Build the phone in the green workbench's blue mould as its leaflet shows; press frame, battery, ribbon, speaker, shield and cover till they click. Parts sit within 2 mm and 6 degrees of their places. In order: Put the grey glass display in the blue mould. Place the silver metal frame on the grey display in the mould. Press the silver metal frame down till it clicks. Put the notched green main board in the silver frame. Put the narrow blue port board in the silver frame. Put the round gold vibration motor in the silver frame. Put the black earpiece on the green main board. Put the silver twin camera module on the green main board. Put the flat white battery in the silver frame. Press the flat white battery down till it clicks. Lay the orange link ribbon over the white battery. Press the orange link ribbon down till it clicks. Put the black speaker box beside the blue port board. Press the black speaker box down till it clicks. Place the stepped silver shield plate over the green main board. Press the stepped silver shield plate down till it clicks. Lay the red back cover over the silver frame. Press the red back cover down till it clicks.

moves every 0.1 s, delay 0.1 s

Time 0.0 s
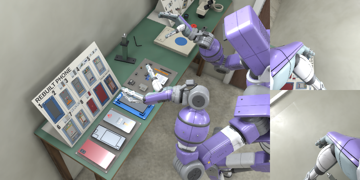C552 R541707514404494473478457588096t515488623i521606624m504606625r487607622e633783520 L507679405434487574573464558096t515512623i521394624m504394625r487393622e555743351

hold
R500497500e495503489 L500497500e497501508
R501489500e488503472 L501489499e493500521
R501480499e484496463 L501481499e491494530
R501474499500500501500e483488462 L501475500500500501500e491488534
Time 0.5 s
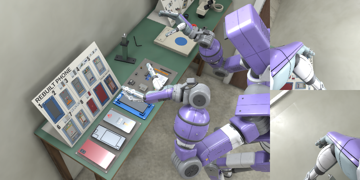C552 R542702514404494473478457588096t515488623i521606624m504606625r487607622e629782511 L507674404434487574573464558096t515512623i521394624m504394625r487393622e553742359

R500473500e483484466 L501473500e492484534
R500477500e486482471 L500476500e494483531
R499480500e490482473 L499479501e497485530
R499487500e497484473 L498487501e501491530
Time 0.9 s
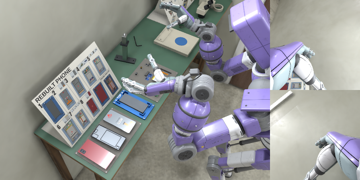C552 R542691514404493473478457588096t515488623i521606624m504606625r487607622e623775498 L507663404434486574573465558096t515512623i521394624m504394625r487393622e550735373

R499496501500500499500e500491476 L498497501500500499500e503498528
R499502501 Le501502517
hold
hold
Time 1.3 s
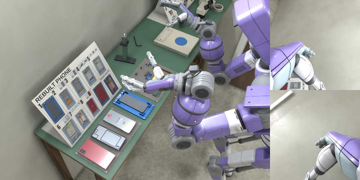C552 R541691514404494473478457588096t515488623i521606624m504606625r487607622e623773492 L507663405434487574573464558096t515512623i521394624m504394625r487393622e551735381

hold
hold
B501503499
B503508496
B506513494
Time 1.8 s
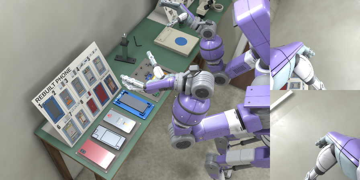C552 R541691514404494473478457588096t515488623i521606624m504606625r487607622e622773491 L506662405434487574573464558096t515512623i521394624m504394625r487393622e550735380

B508518492
B510523489
B512527487
B514531486
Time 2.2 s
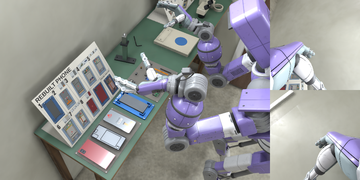C552 R538691511403494475480457588096t515488623i521606624m504606625r487607622e618773487 L500662403436487576574464556096t515512623i521394624m504394625r487393622e544735377

B514533485
B515535484
B516536483
B516536483
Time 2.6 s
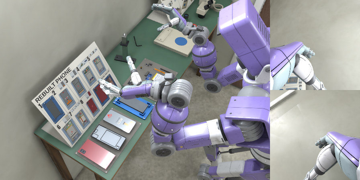C552 R529690505402494480485457589096t515488623i521606624m504606625r487607622e607773476 L486662399440487579577464552096t515512623i521394624m504394625r487393622e526735371

B515535484
B515533485
B513530486
B512528487
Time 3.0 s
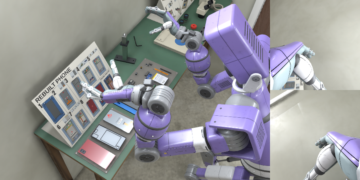C552 R522690500401494485488457590096t515488623i521606624m504606625r487607622e600773469 L474662396443487581579464549096t515512623i521394624m504394625r487393622e515735367

B510524489
B508519491
B506514493
B504508496
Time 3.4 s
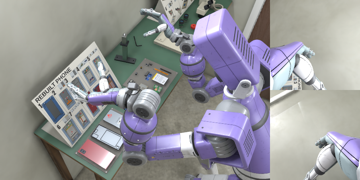C552 R516690497401494488492457590096t515488623i521606624m504606625r487607622e593773463 L465662394446487583581464546096t515512623i521394624m504394625r487393622e505735364

hold
hold
hold
hold
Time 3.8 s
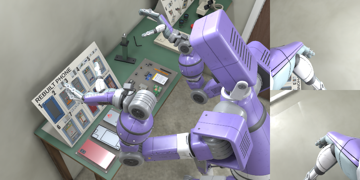C552 R515690497401494489492457590096t515488623i521606624m504606625r487607622e592773462 L463662394447487584581464546096t515512623i521394624m504394625r487393622e503735363

hold
hold
L501500502499501501500
L502499505495502503500
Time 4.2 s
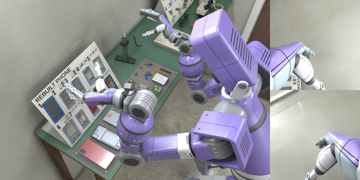C552 R515690496401494489492457590096t515488623i521606624m504606625r487607622e592773462 L463662394447487584581464546096t515512623i521394624m504394625r487393622e503735363

L503499510490503505500
L504499515486505508500
L507501521481507511500
L509503526477509514500
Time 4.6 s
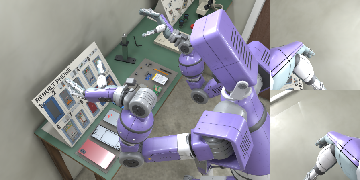C552 R515690496401494489492457590096t515488623i521606624m504606625r487607622e592773462 L465662400453497588587480545096t515512623i521394624m504394625r487393622e502734360

L510506529473510516500
L511511532469512518500
L513516534466514520500
L514522535464515522500
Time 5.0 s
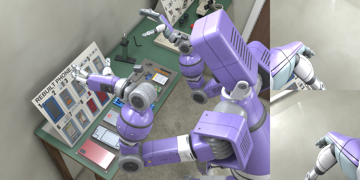C552 R515690496401494489492457590096t515488623i521606624m504606625r487607622e592773462 L470667413465526590593520530096t515512623i521394624m504394625r487393622e502732354

L514529534463517523500
L514536533462520524500
L514541529462521524500e501496479
L514547525462522525500e502494476
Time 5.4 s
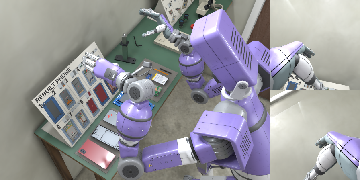C552 R515690496401494489492457590096t515488623i521606624m504606625r487607622e592773462 L476682427472562573581556484096t515512623i521394624m504394625r487393622e502730347

L513551520464524524500e503494476
L511553514467525522500e504494477
L510555509469526521500e505494477
L510556504471526520500e505493477
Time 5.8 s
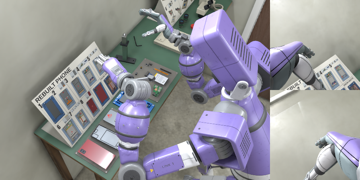C552 R515691496401494489492457590096t515488623i521606624m504606625r487607622e592773462 L481702434467581548549558435096t515512623i521394624m504394625r487393622e503728339

L509554500475526518500e506494478
L508553496478526516500e507495477
L507549492482524514500e507493479
L506547490485522512500e507493480
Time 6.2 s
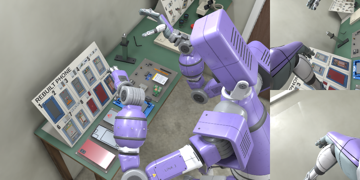C552 R515690496401494489492457590096t515488623i521606624m504606625r487607622e592772462 L485726434458586530503534406096t515512623i521394624m504394625r487393622e506725330

L505541488488520510500e507494482
L505538487490519509500e507494484
L505533487492516508500e507495486
L504527488494513506500e506495488
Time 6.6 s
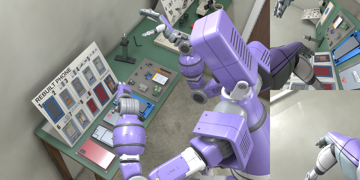C552 R515691496401494489492457590096t515488623i521606624m504606625r487607622e592773462 L487745428452584527470513406096t515512623i521394624m504394625r487393622e509723322

L504524489495511505500e505494490
L503520491497509504500
L502515492498507503500
L501511494498505502500
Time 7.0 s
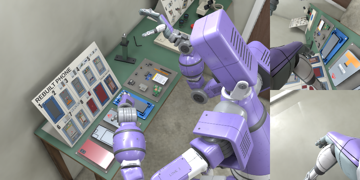C552 R515690496401494489492457590096t515488623i521606624m504606625r487607622e592773462 L489756423450581530452503412096t515512623i521394624m504394625r487393622e512721316

L500506497499503501500
hold
hold
hold
